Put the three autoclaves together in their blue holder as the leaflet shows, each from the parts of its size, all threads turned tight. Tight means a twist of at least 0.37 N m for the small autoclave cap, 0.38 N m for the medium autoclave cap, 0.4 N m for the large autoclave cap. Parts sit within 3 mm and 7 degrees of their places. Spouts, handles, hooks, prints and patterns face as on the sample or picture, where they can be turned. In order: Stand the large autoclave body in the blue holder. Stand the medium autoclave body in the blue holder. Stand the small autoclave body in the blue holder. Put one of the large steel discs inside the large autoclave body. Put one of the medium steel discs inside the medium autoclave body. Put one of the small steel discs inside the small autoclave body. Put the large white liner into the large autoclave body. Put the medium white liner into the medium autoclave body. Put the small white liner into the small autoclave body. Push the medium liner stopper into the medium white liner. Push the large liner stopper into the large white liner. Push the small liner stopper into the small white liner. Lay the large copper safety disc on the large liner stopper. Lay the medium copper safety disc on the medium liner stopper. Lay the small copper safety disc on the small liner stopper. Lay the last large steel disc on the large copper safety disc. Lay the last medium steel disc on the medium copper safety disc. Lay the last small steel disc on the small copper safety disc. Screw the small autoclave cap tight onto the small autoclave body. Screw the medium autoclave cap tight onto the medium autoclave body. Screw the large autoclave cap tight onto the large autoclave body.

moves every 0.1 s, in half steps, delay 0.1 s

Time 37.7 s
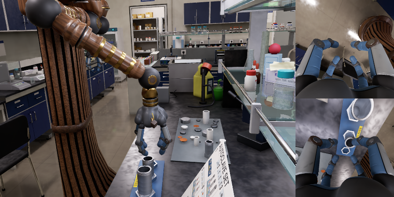C516 R500615476500600500426500567067t500456679i544500678m500543678r456500679e419484460 L377581789500600500592500461059t500540679i539500678m500461678r461500678e323551711

R591506555500512500500
R592508556498512501500
R592506556500512500500e594526510
R591506555499512498500
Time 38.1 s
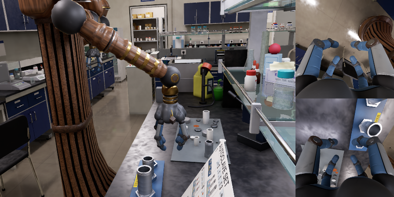C516 R523618489499600500434499575067t500456679i544500678m500543678r456500679e439490461 L378582789500600500592500461059t500540679i539500678m500461678r461500678e323551711

R589504556499510498500
R589506556500510500500
R591506555499512498500e590526527
R588506554499512498500e588522531
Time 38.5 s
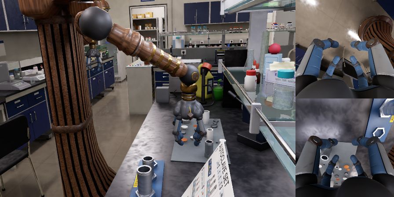C516 R541619500499600500440500580067t500456679i544500678m500543678r456500679e459496466 L378581789500600500592500461059t500540679i539500678m500461678r461500678e323551711

R584506552499512498500e579524533
R579506549500512497500e569524533
R564504539500510497500e557518530
R548506531500506500500e544516525
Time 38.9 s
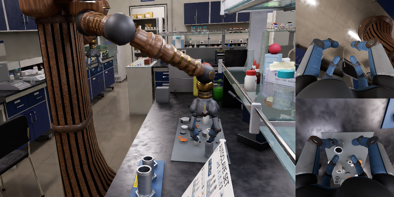C516 R560621511499600500448499585068t500456679i544500678m500544678r456500679e475501473 L378582789500600500592500461059t500540679i539500678m500461678r461500678e323551711

R529510518e528514517
R513510510499500498500e514508509
hold
hold
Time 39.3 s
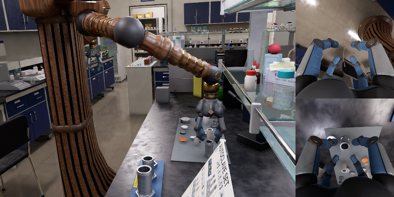C516 R563623513499600500448500585068t500456679i544500678m500543678r456500679e479503476 L378581789500600500592500461059t500540679i539500678m500461678r461500678e323551711

R498498501
hold
hold
hold
hold
